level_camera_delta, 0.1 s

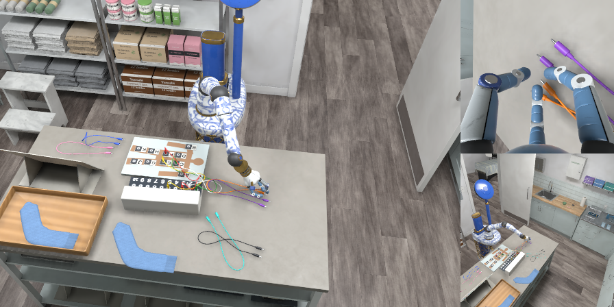R 195 1743 1221, 59 78 -21, -72 63 29, 24, tips 0 -20 147, 17 10 147, -18 10 147. Base. Camera 1796, 1 76 65, 100 -1 0

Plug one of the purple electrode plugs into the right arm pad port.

R509520482502500505501t500499500i500500500m500500500 B500500500
